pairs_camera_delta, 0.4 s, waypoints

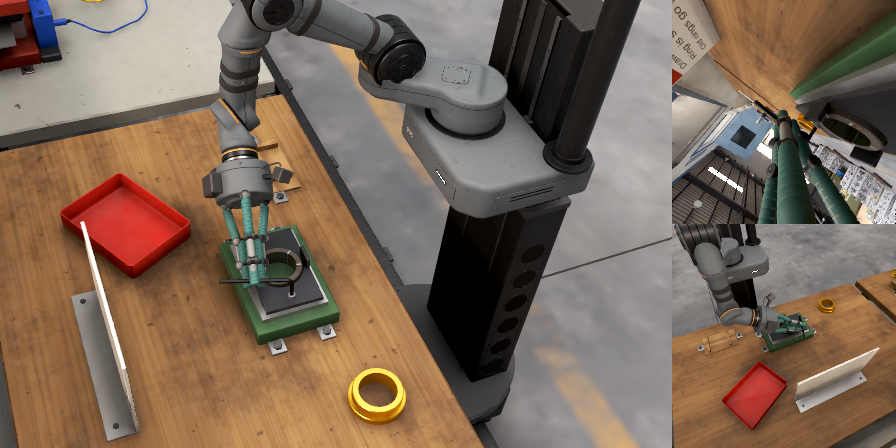R -137 93 1427, 14 96 -24, -10 26 96, 12. Base. Camera 1209, 6 -68 -73

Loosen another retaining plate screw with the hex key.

position x=+0 y=+7 z=-4 rotation rx=+0.4 ry=-4.8 rz=-5.0 grip=-12 | base forward=+0 left=+0 turn_left=+0.0
